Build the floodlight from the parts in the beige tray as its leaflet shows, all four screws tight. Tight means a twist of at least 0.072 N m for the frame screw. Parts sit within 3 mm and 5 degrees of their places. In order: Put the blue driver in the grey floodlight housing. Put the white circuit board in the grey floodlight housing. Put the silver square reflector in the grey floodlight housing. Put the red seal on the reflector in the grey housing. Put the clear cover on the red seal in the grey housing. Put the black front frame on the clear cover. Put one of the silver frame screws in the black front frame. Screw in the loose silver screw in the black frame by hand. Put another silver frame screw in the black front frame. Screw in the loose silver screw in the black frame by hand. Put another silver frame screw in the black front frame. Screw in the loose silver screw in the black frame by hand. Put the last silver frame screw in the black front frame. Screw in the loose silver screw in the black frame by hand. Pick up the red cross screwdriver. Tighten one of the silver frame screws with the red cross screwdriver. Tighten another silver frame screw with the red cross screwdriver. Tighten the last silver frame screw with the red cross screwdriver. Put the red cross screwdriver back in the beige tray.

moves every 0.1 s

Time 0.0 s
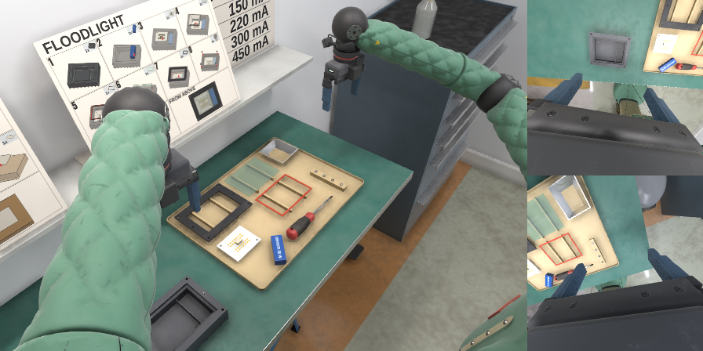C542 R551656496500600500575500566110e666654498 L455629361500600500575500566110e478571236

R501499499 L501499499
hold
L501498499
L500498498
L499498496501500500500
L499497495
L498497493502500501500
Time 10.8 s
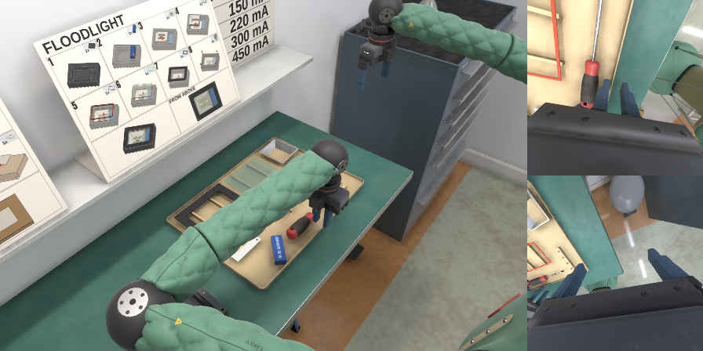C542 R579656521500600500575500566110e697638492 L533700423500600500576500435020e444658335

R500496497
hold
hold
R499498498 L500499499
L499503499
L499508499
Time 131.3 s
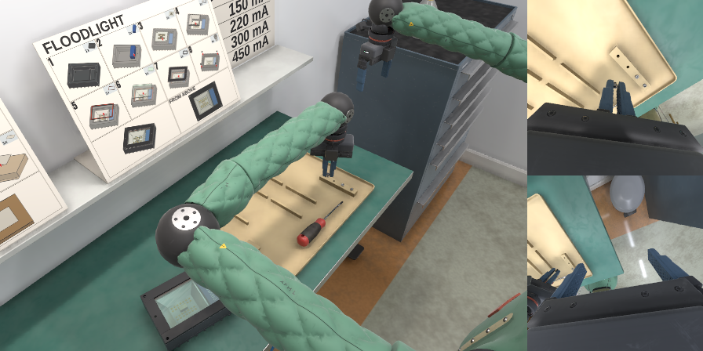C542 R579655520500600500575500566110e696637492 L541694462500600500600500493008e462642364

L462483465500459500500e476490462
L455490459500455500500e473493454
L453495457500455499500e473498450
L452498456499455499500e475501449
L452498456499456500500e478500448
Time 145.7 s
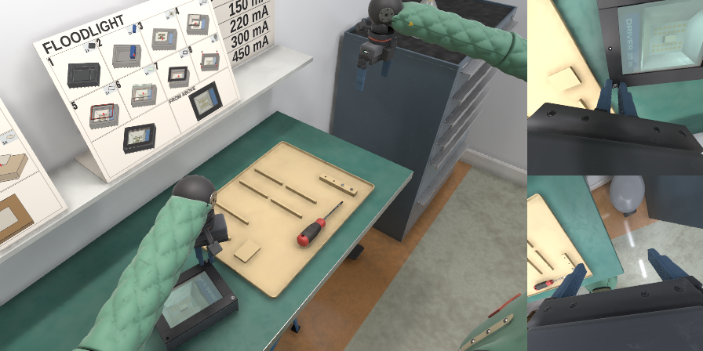C542 R579655520500600500575500566110e697637492 L461699393500600500406500466013e435651269

L501500499500446500500
L501498499500446500500
L500498499500446500500e499499503
L500499499500447500500
L500498499500446500500e500496506
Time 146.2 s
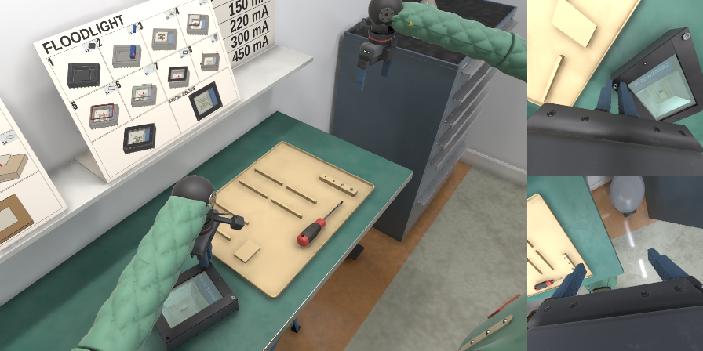C542 R579655520500600500575500566110e697637492 L461699393500600500480500402013e435649269

L501499499500446500500
L500498499500446501500
L500499499500446501500e500497506
L501499499500447500500
L501498499500447500500
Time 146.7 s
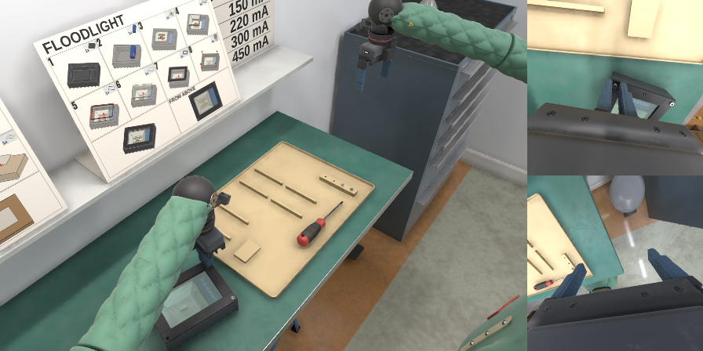C542 R579655520500600500575500566110e696638492 L461699393500600500573500432013e435648269

L500498499500446500500e499500504
L500499499500447500500
L500499499500447500500e500496505
L500500499500447500500
L500498500501447500500
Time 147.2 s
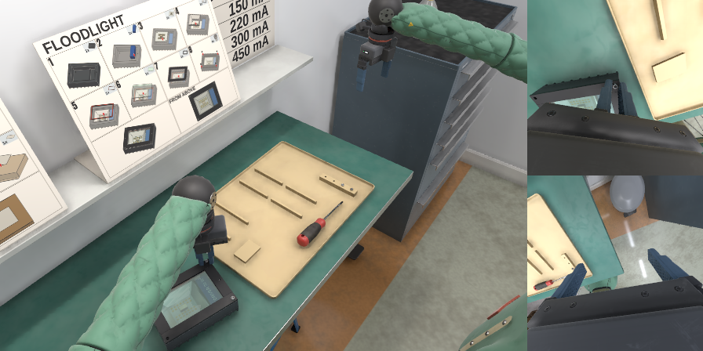C542 R579655520500600500575500566110e696638492 L461699393500600500596500527013e435646269

L501498499500447500500e499500504
L501499499500447500500
L501499499500447500500e500496506
L500499499500446500500
L500498499500446500500
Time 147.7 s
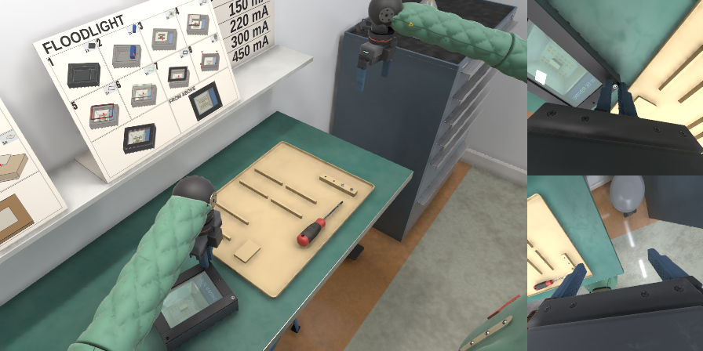C542 R579655520500600500575500566110e697637492 L461699393500600500528500596013e436645269

L500498499500446500500e500497506
L500498499500446500500
L501498499500447500500
L501499499500448500500e499499504
L500499499500447501494
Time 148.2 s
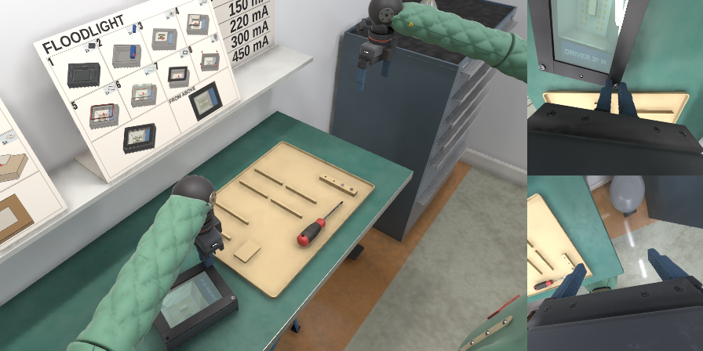C542 R579655520500600500575500566110e697637492 L461699393501600500433501574013e436643269

L500499499500464501500
L501500499501487500500
hold
hold
hold
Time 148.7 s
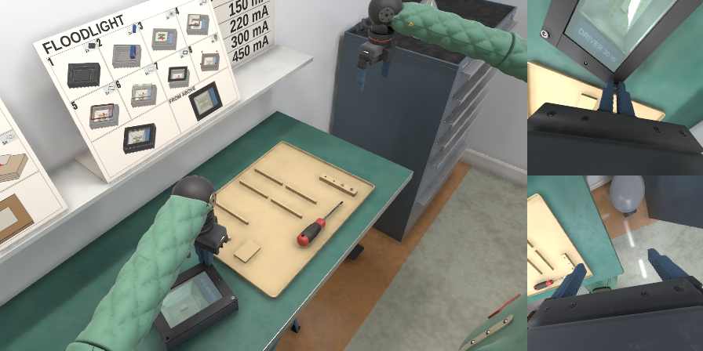C542 R579655520500600500575500566110e697637492 L461699393500600500412500548008e436643269

L501500499500523500500e500499507
L501500499500546500500
L501500499500554500500
L501500499500555500500e499504507
L501500499500555500500
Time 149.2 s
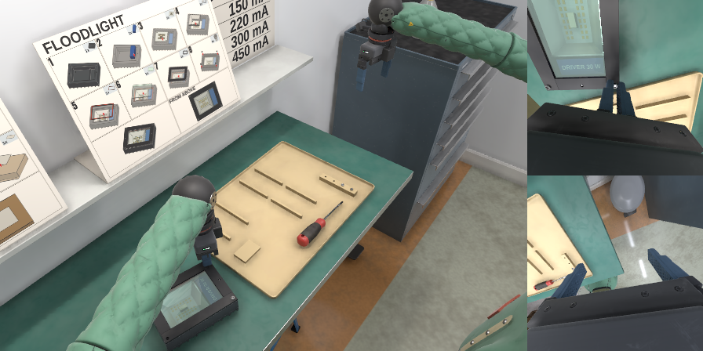C542 R579655520500600500575500566110e697637492 L461699393500600500478500598008e436644269

L501500499500556500500
L501500499500554500500e499505506
L501500499500555500500
L501500499500554500500
L501500499500555500500e499505506
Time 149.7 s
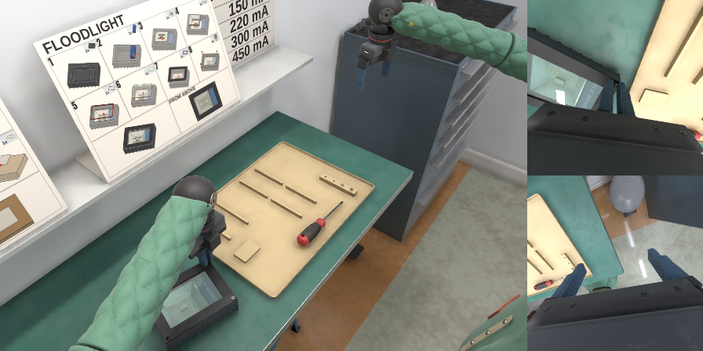C542 R579655520500600500575500566110e697637492 L461699393500600500572500570008e435646269

L501500499500555500500
L501500499500554500500e499504505
L501499499499555500500
L501499499499554500500e499502506
L501499499500553499500
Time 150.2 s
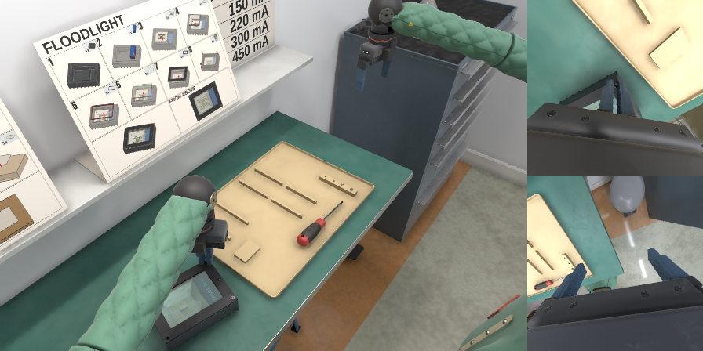C542 R579655520500600500575500566110e697637492 L461699393500600500597500474008e435647269

L501499499500554499500
L501499499500554500500e499504505
L501499499500553500500
L501499499500553500500e499504505
L501499499500554500500
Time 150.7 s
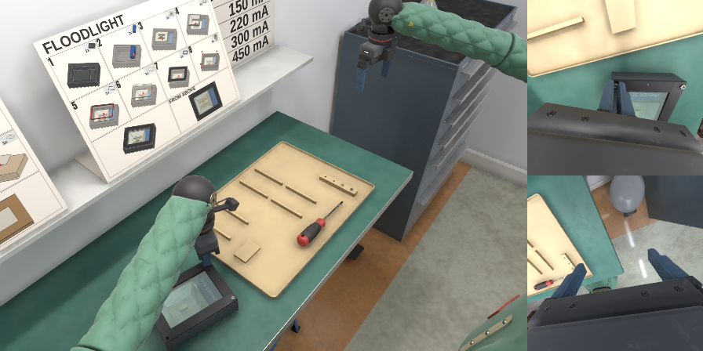C542 R579655520500600500575500566110e697637492 L461699393500600500529500404008e435648269

L501500499500553500500e499504505
L501500499500554499500
L501500499500555499500e499504504
L501499499500554500500
L501499499500553500500
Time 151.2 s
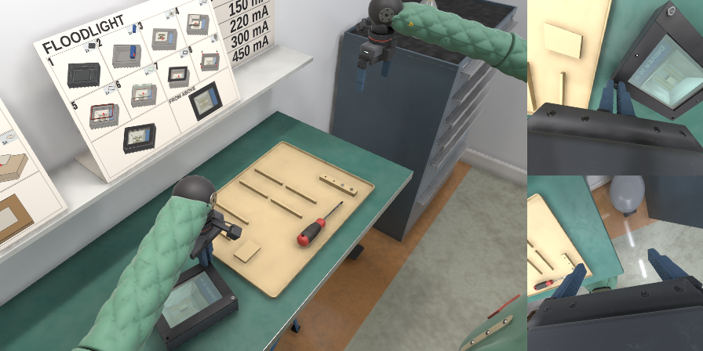C542 R579655520500600500575500566110e697637492 L461699393500600500434499425008e435650269

L501499499500554500500e499504504
L501499499500554499500
L501499499500555499500e499503503
L501499499501543500505
L501499499500521500500
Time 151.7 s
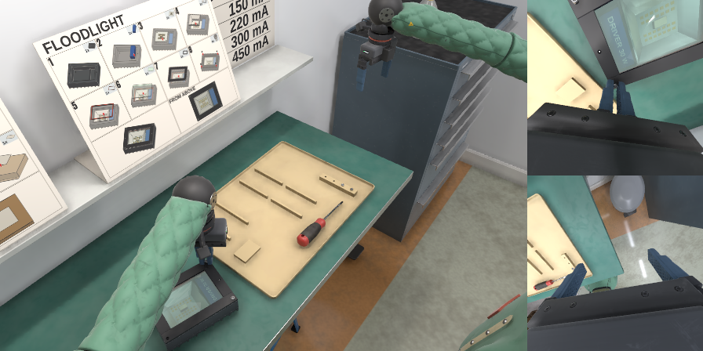C542 R579655520500600500575500566110e697637492 L461699393500600500400500506013e435651269

hold
hold
L500499499501490500500
L500499499501468500500
L500499499500452500500e500497506
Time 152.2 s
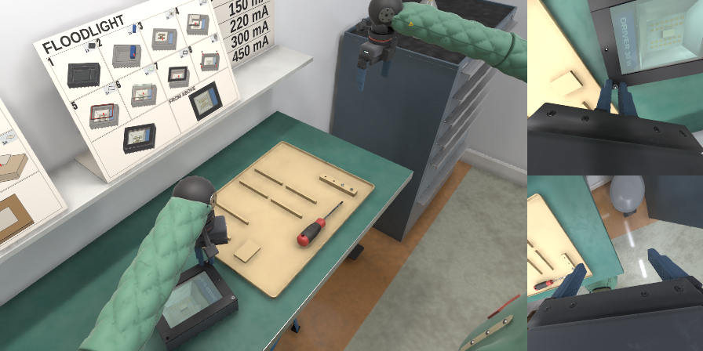C542 R579655520500600500575500566110e697637492 L461699393500600500403500475013e435651269

L500499499500448500500
L500498499500446500500
L501498499500447500500e499500504
L501499499500447500500
L500499499500447500500e500497506
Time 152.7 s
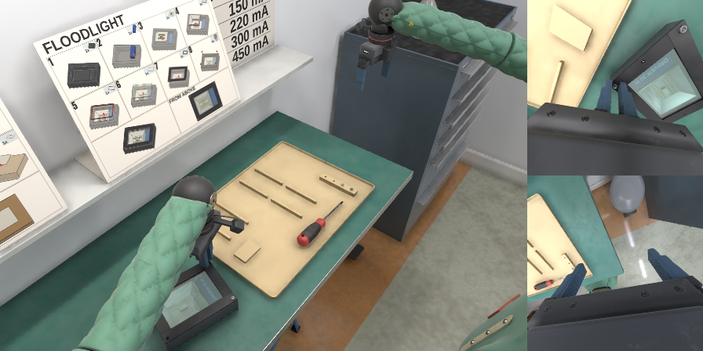C542 R579655520500600500575500566110e697637492 L461699393500600500470500404013e435650269

L500499499500447500500
L500498499500447500500
L500498499500447500500e499499504
L500499499500446500500
L501499499500447500500e500497507
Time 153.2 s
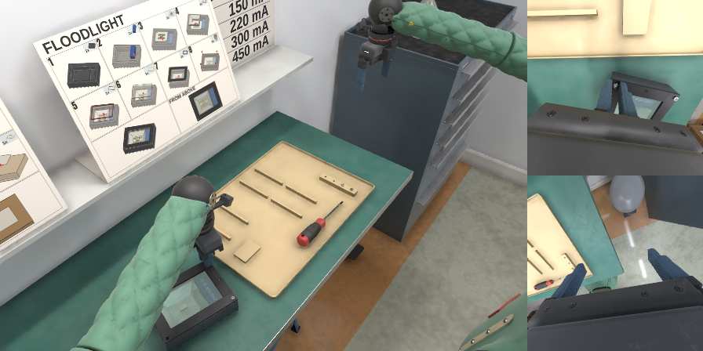C542 R579655520500600500575500566110e697637492 L461699393500600500566500425013e435648269

L501500499500446500500
L500498500500447500500
L500499499500446500500e500497506
L501499499500446500500
L501498499500446500500
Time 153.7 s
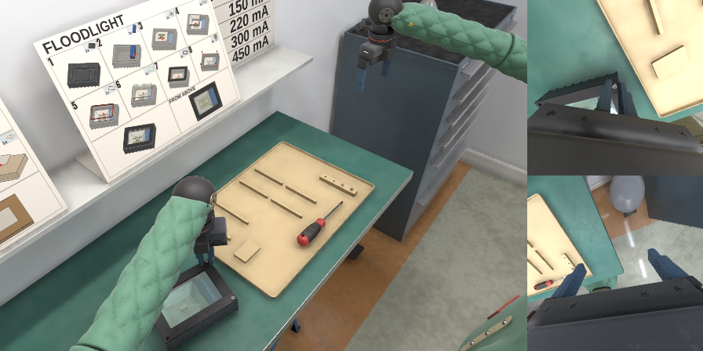C542 R579655520500600500575500566110e697638492 L461699393500600500599500517013e435647269

L500498499500447500500e499499504
L500498499500446500500
L500498499500446500500e500496506
L500500499500448500500
L500499499500446500500
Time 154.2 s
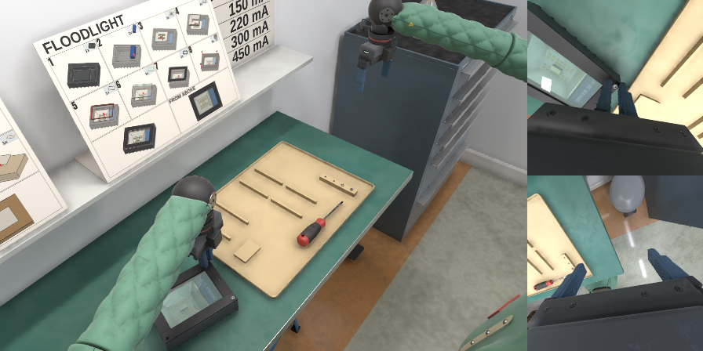C542 R579655520500600500575500566110e697637492 L461699393500600500537500593013e435645269

L501499499500447500500e500497506
L501499499500446500500
L501498499500448501500
L500499499500447500500e500497506
L500499499501447500500
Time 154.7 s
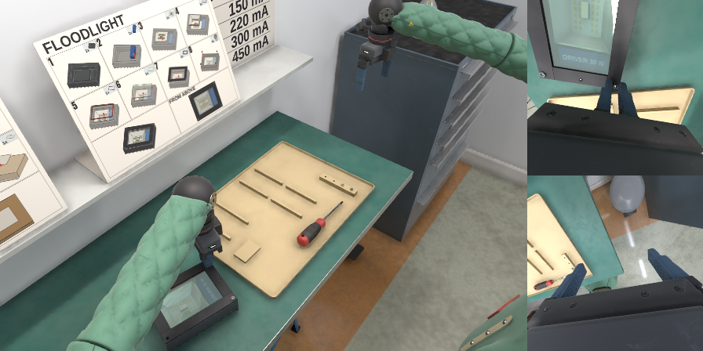C542 R579655520500600500575500566110e697637492 L461699393500600500440500580013e436643269

L500498499501448500494
L501498499500464500500
L501498499500487500500
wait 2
L501499499500501500497
hold
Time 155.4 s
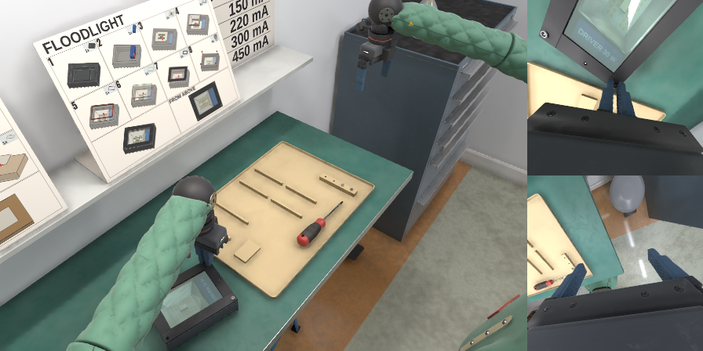C542 R579655520500600500575500566110e697637492 L461699393500600500413500549008e436643269

L501499499500500500500
hold
L501499499500502500500
L501499499500518500500e499501505
L501499499500540500500
L501499499500551500500e499503506
L501499499500553500500
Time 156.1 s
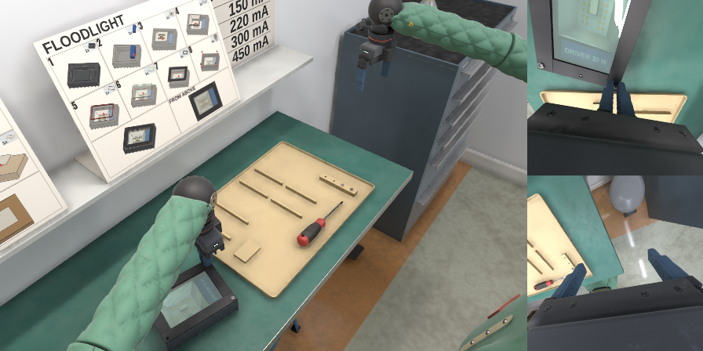C542 R579655520500600500575500566110e697637492 L461699393500600500446500584008e436644269

L501499499500554500500
L501499499500554499500e499505505
L501499499500553499500
L501499499500554500500e499503505
L501499499500553500500
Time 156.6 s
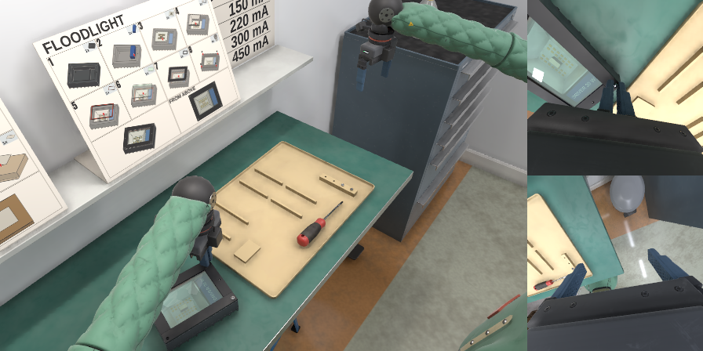C542 R579655520500600500575500566110e697637492 L461699393500600500544500590008e435645269

L501499499500554500500
L501499499500553500500e499504506
L501499499500553500500
L501499499500553500500e499503505
L501499499500554500500
